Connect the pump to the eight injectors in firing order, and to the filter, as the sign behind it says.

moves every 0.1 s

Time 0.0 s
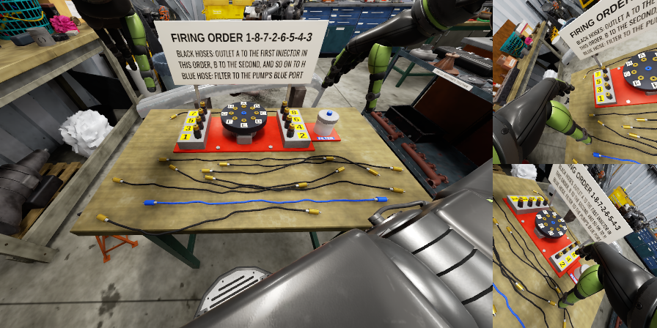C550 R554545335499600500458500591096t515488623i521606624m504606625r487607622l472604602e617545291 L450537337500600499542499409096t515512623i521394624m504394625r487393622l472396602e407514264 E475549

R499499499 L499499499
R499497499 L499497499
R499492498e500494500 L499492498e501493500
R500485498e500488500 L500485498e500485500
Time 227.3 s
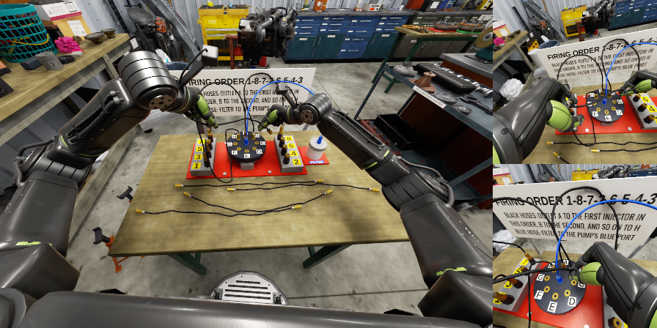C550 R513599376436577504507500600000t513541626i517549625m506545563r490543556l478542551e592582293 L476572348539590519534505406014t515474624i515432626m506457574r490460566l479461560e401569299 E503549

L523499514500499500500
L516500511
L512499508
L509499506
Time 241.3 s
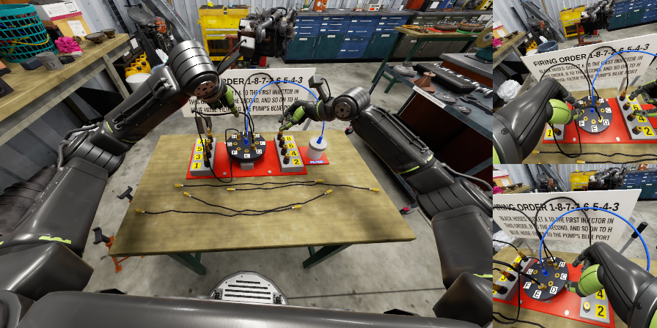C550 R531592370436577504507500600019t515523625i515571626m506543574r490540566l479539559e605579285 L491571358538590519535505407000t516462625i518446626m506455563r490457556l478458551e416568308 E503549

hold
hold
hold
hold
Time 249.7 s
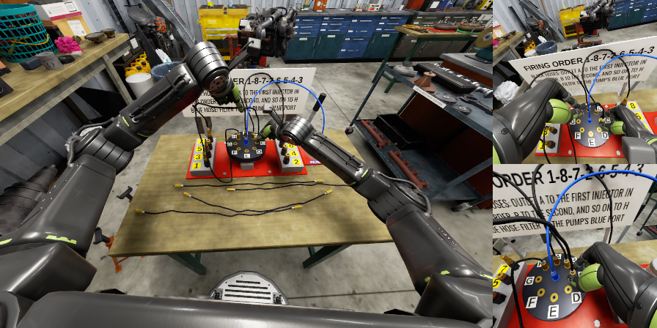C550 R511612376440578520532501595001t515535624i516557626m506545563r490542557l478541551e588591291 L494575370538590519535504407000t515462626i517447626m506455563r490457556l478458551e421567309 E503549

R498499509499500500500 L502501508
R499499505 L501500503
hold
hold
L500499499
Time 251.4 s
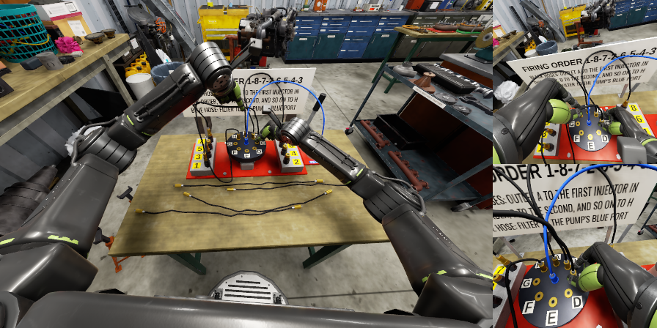C550 R511615379440578519532501595000t516535624i516557625m506545563r490542556l478542551e586592292 L495575372538590519536505407000t515462626i517447626m506455562r490457556l478458551e423567310 E503549

hold
R500504498t504533484i506468483r499501499 Lt504462480i507537479
R500506498t504535482i507466481 Lt505459478i508539476
R501508498t504536481i507465480 Li508540476
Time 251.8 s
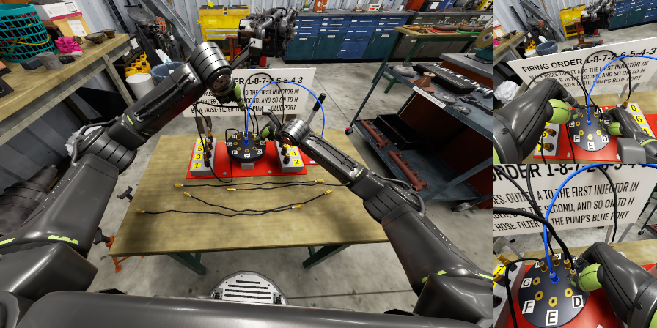C550 R511616379440578520532501595000t516536624i517557625m506545563r490543556l478542551e586592292 L495575372538590519536505407000t515461626i517447626m506455562r490457556l478458551e423567310 E503549

R501509499t504535482 Lt505458477
R501511499
R503508499
Rt498494502i499502502m500499511r501497510l501497509
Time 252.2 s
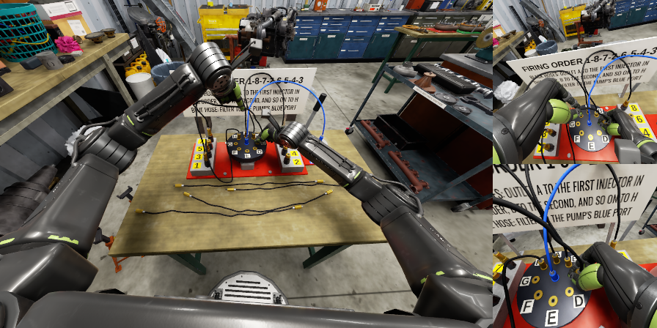C550 R511619379440578519532501595000t517542622i517551623m506545563r489543556l478542551e586594291 L495576372538590519536504407000t515461625i516446626m506455562r490457556l478458551e423567310 E503549

hold
Ri499500501
Rt499506499i501494498l500500502
Rt502523491i504479490m500500498r500501498l500501498
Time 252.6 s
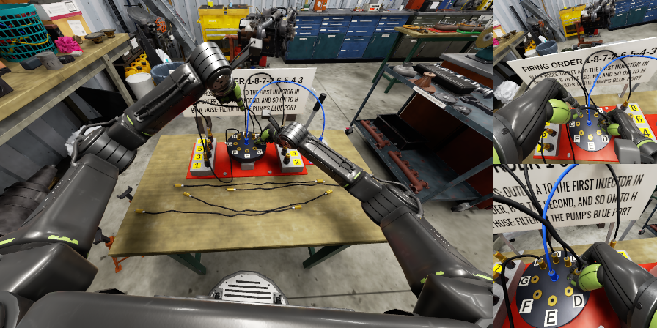C550 R511619378440578519532501595000t516538624i517553626m506544574r490540565l479539559e585594291 L495575372538590519536504407000t515461625i516446626m506455562r490457556l478458551e423567310 E503549

Rt504535482i507468480m500500497r500500497l501500497
Rt503535481i507467479m500500497l501501497
Rt502529484m500500497r500500497l501501497 L503498498
Rm500500497r500500497
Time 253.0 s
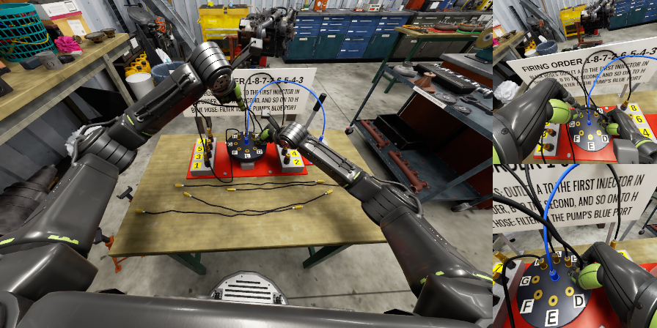C550 R510619378440578520532501595000t519545622i517552625m507544570r491540562l479540555e586594291 L495575372538590519536504407000t515461625i516446626m506455562r490457556l478458551e423567310 E503549

Rm500500497l500500498
Ri507467479m500500497r500500497l500500498
Rm500500497l500500498
Rt499515493i503482492m500500499r500500499l500500499
Rt499500500i499500500m500500502r500500502l500500501
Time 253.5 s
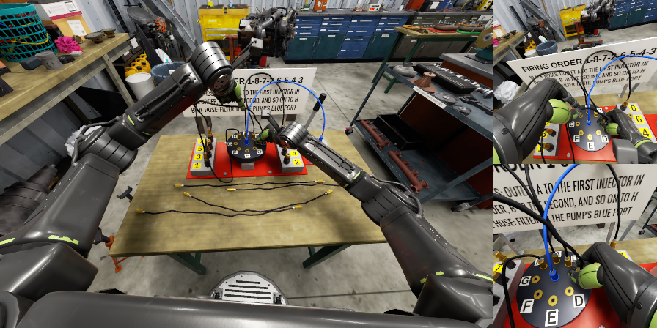C550 R510619378440578519532501595000t520545622i517552625m507544566r491540558l479540553e586594291 L495575372538590519536504407000t515461625i516446626m506455562r490457556l478458551e423567310 E503549

R504501498t500498500i499502500r500500502
Rt500496500i499503499
Rt498488501i499510499m500500502r500500502l500500502
Rt495485501i498511499m500499503l500500503
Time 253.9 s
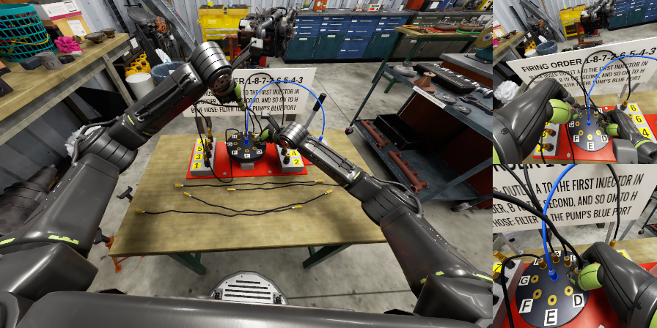C550 R511619378440578519532501595000t521540623i516558625m507544569r491540561l479540555e585594291 L495575372538590519536504407000t515461625i516446626m506455562r490457556l478458551e423567310 E503549

Rt493485502i498511500m500499504r500500502
Rt495491501i499504501r500500502
Rt498499501i500500501m500500502l500500502
Rt500504500i501500500m500501502r499500503l500499503
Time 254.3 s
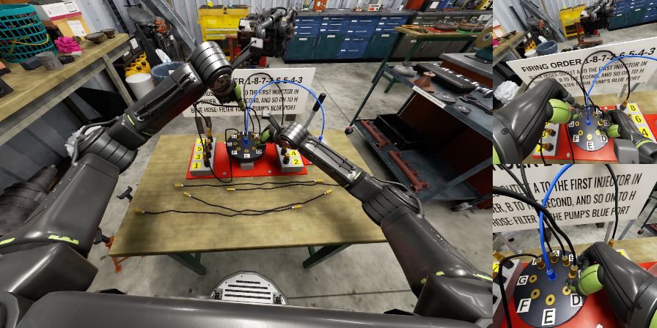C550 R511619378440578519532501595014t515526624i515567625m507543572r491540563l479540557e585594291 L495575372538590519536505407000t515461625i516446626m506455562r490457556l478458551e423567310 E503549

Rt501510498i501494498m500501500r499501501l500499501
R500499499t500501500i500499500m499500501r500500502l500500501
Rt500499500r500500501l501500500
L499499499
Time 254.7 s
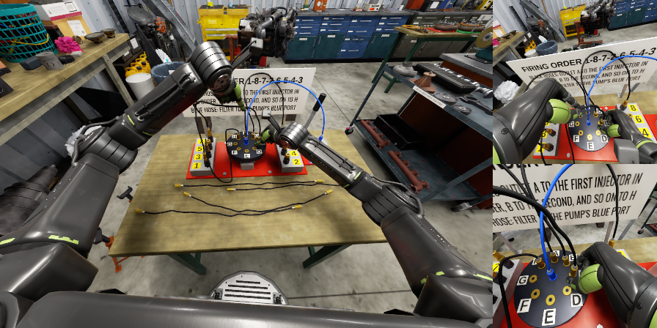C550 R511619378441578519532501595007t515532624i516564625m506543573r490540565l478539559e585594291 L495575372538590519536505407000t515461625i516446626m506455562r490457556l478458551e423567310 E503549

Rm500500501
hold
L499500498
hold
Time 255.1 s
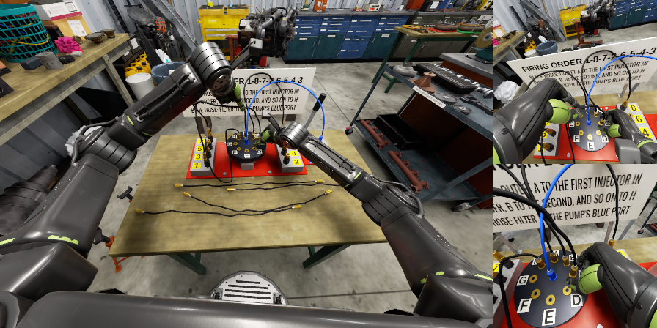C550 R511619378441578519532501595010t515529624i515565625m506543574r490540566l479539559e585594291 L495576372538590519536504407000t515461625i516446626m506455562r490457556l478458551e423567310 E503549

L500499499
hold
R500498499
R501496499
R502494499
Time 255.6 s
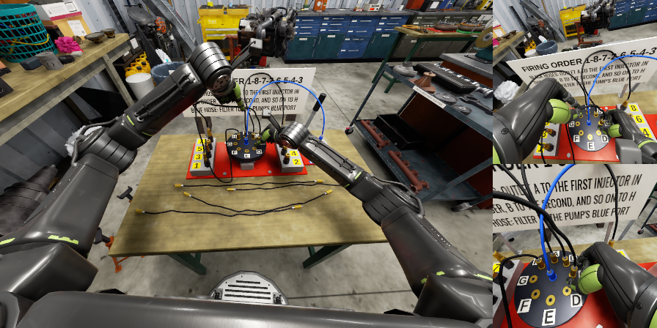C550 R511619378441578519532501595010t515529624i515565625m506543574r490540566l479539559e586594291 L495575372538590519536505407000t515461625i516446626m506455562r490457556l478458551e423567310 E503549

R502493499
R502493499
R502493499
R501495499
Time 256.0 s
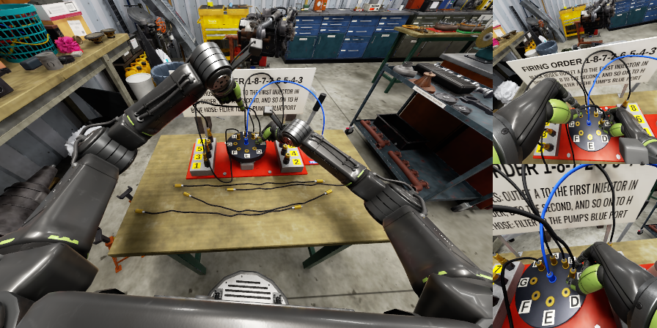C550 R512616378440578519532501595010t515529624i515565625m506543574r490540566l479539559e586593291 L495575372538590519536505407000t515461625i516446626m506455562r490457556l478458551e423567310 E503549

R501497499
hold
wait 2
R500498499 Lt505461480i508538478
R500497499t500504500i500495500 Lt504468486i506531485
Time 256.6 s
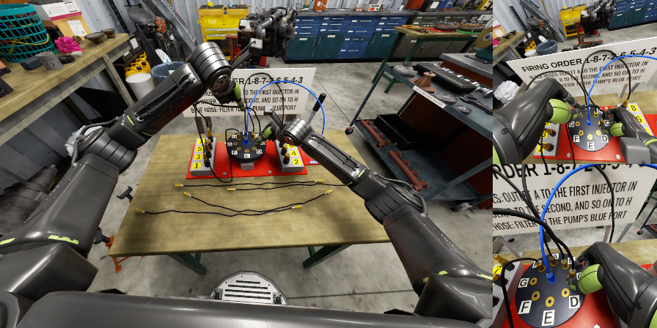C550 R512616379441578519532501595010t515529624i515565625m506543574r490540566l479539559e586592291 L495575372538590519536505407000t515461625i516446626m506455562r490457556l478458551e423567310 E503549

Lt503473489i505526488
Rt500504500i500495500 Lt502477491i504523490
Rt500504500i501495500 Lt502479492i504520492
Ri501495500 Lt502481494i504519493
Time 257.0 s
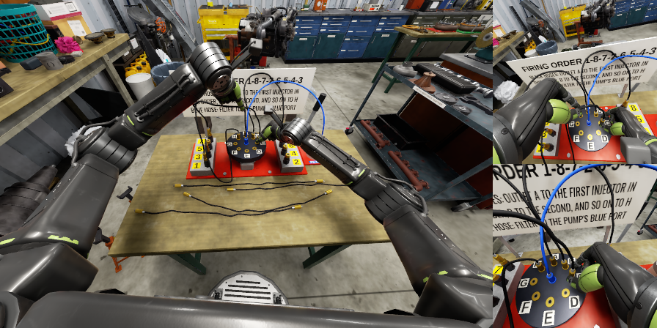C550 R512615379440578519532501595003t515533624i516560626m506543575r490540566l479539559e587592291 L495575372538590519536505407000t515461626i516446626m506455562r490457556l478458551e423567310 E503549

Rt500501499i500497499 Lt501483494i503518493
Rt500505498i500493497m500500498r500501499l500500499 Lt501484494i503517494
Rt501508497i501492496m500500497r500500497l500500497 Lt502484495i503515495
Ri501493498 Lt501484495
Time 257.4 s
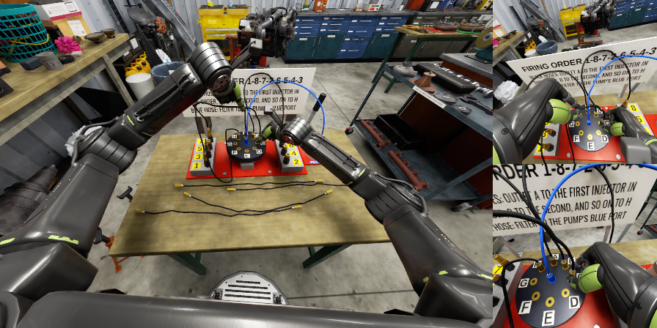C550 R512616379441578519532501595003t515533624i516558625m506543573r490540564l479539558e587592291 L495575372538590519536505407000t515462626i517447626m506455562r490457556l478458551e423567310 E503549

Rt501509498m500500497r500500497 Li502514495
Rm500500497r500500497l501501498 Lt500485495
Rm500500497l501501498 Li502514495
Ri501492497m500500497r500500497l501501498 Lt501485495
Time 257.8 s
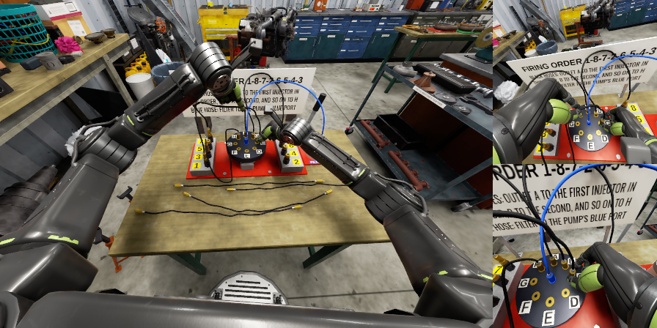C550 R512615379440578519532501595002t516534624i516559626m506544569r490540561l479540555e586592291 L495575372538590519536505407000t515462626i517447626m506455562r490457556l478458551e423567310 E503549

Rm500500497l500500498
R499500498m500500497r500501497l500500498 Li502513495
R497500498
R497500499i501493498m500500497l500501498
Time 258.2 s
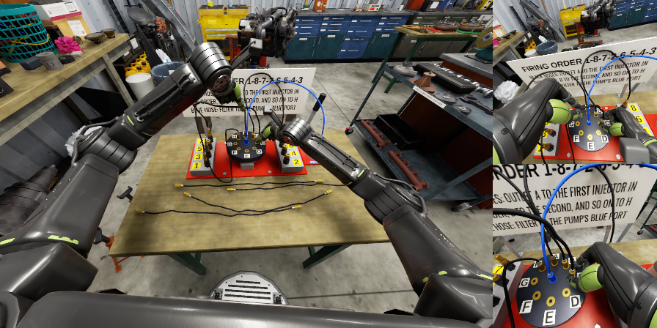C550 R512616378440578519532501595002t516534624i516558625m506544566r490541558l479540553e586592291 L495575372538590519536505407000t516463626i518447626m506455562r490457556l478458551e423567310 E503549

R497500499
Rm500500497r499501499
hold
Rt500507498m500501498l500501499
Rm500501499r500501499
hold
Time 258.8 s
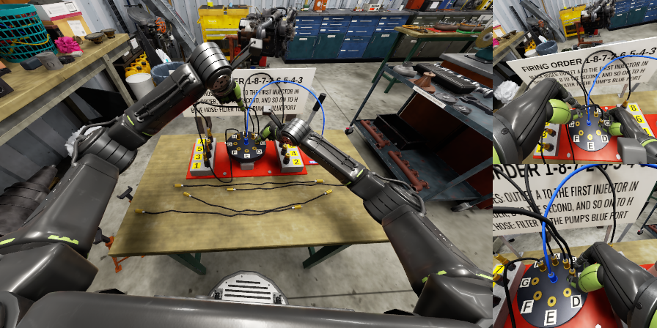C550 R511616378441578519532501595003t516534624i516559625m506545562r490542557l478542551e586593291 L495575372538590519536505407000t516463626i518447626m506455562r490457556l478458551e423567310 E503549

R499499499
R499497499
R499495499
R499493499500500500500
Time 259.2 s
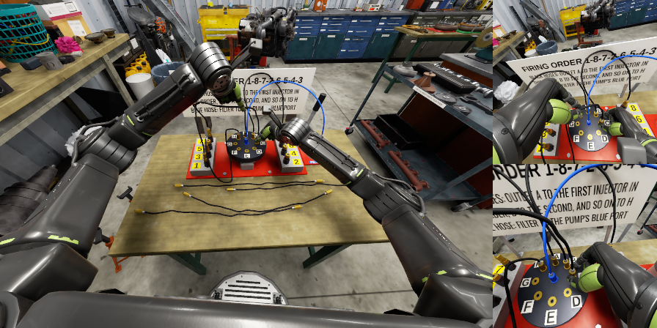C550 R511615378441578519532501595003t515534624i516559625m506545562r490542556l478542551e586592292 L495575372538590519536505407000t516463626i518447626m506455562r490457556l478458551e423567310 E503549

hold
hold
hold
R500498499500500495500
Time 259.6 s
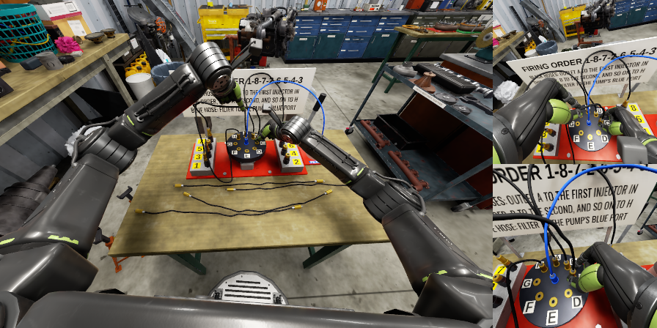C550 R511614378441578519532502595003t515534624i516559625m506545562r490542556l478542551e586592292 L495575372538590519536505407000t516463626i518447626m506455562r490457556l478458551e423567310 E503549

R500498499500500490500
R499497499500500488500
R499498499500500489500e493489509
R499499498500500493500
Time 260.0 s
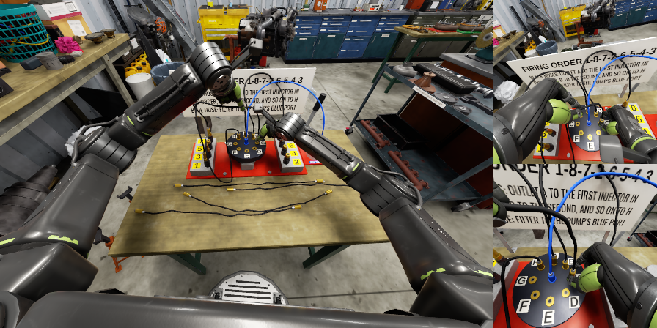C550 R511614378453587519532497595003t515534624i516559625m506545562r490542556l478542551e583588295 L495575372538590519536505407000t516463626i518447626m506455562r490457556l478458551e423567310 E503549

hold
hold
hold
R499499499500500499500t501514495i502485495m500500502r500500501l500499501 Lt501478492i502519492m500500501r500500501l501501501
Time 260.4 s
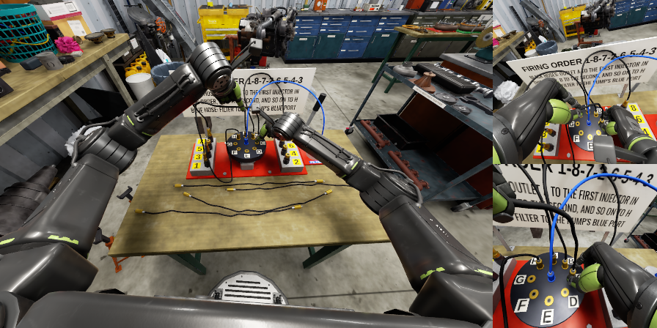C550 R511614378455587519532496595003t515534624i516559625m506545562r490542556l478542551e583588295 L495575372538590519536505407000t516463626i518447626m506455562r490457556l478458551e423567310 E503549

R499500500500500498500t503524490i505476489 Lt502468486i504529486m500500502
R499501500500500498500t503528488i505473487m500500501 Lt503465484i505533483m500500501
R500502499i506472486r500501499 Lr500500499
R500503499m500500499l501501499 Li506533482m500500499l500499499
